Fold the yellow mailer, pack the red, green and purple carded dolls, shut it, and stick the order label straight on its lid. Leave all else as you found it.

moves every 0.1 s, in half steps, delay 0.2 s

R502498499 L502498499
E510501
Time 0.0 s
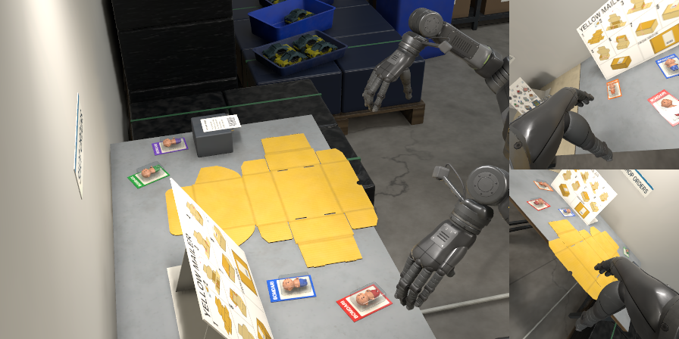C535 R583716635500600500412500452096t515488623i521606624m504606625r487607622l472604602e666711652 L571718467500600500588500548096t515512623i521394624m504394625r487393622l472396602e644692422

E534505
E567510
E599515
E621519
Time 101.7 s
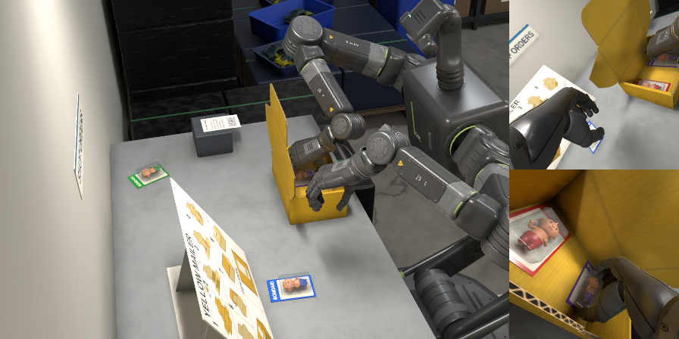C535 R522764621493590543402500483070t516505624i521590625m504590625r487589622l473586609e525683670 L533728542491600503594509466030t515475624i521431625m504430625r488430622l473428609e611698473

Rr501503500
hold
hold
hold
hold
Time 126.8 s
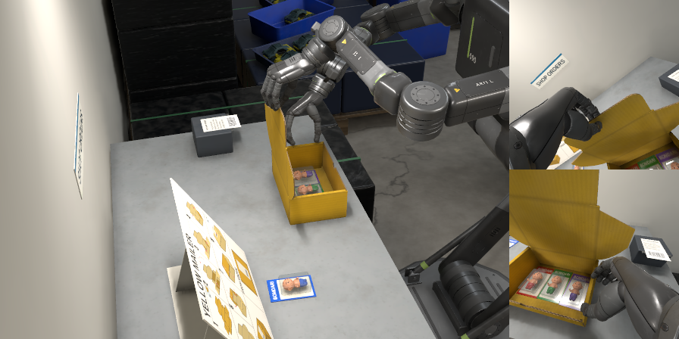C535 R523745636508584447400504491053t516513624i521580625m504580625r488581622l473583609e588699729 L505694601477597495596523517004t515463624i521446626m504444626r487447623l473446609e579669540

Rt495502500 Lt501485495i499506497m500501498
Rt495503500i500499500 Lt502477491i499509495m500503497r501503499
Ri500501500 Lt502477491i499510495r501504498l500502499
Ri500501500 L504498496500500502500l501502499
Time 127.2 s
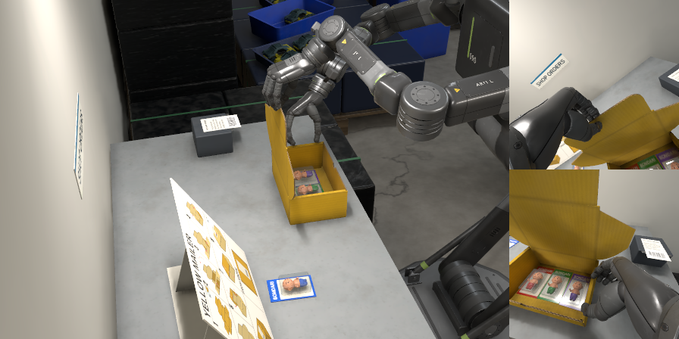C535 R523745636508584447401504491052t516513624i521580625m504580625r488581622l473583609e588699729 L505694601477597495596523517000t515463624i521448625m504447625r487447622l473448610e579669540

L516500500499500510500
L530502501498500518500
L546506505497500524500m501504498
Rt495503499 L554512506497498528500
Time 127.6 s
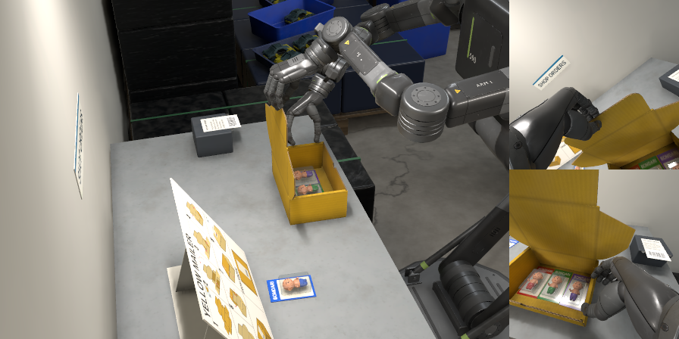C535 R523745636508584447401504491052t516513625i521581625m504580625r488581622l473583609e588699729 L506694601473596494595528516000t515461624i521448625m504447624r488447622l473448609e579669539

L558522506494498534500e510524483
L556534506494500536500e509528489
L550546505494500534500
Rt495501500 L544556505497500532500t501485495i499508497m500503499r500503499
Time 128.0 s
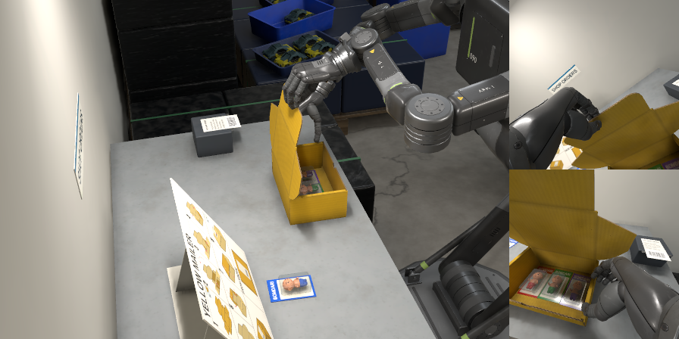C535 R524745636508584447401504491051t515514624i521581625m504580625r488581622l473583609e588699729 L516696603453588491586548514000t515460624i521448625m504447624r488447622l473448609e581673535

L532558501497498526500t500495499i500503499m500501500r500501500l500501500
L520554500498498520500t500501500i500499500m500499500r500499500l500499500
L514550500498500514500t500501500i500499500m500498500r500498500l500497500
R500508500t496500500 L514550500499500510500t500498499i500501500m500501500r500499500l500499500e506526505
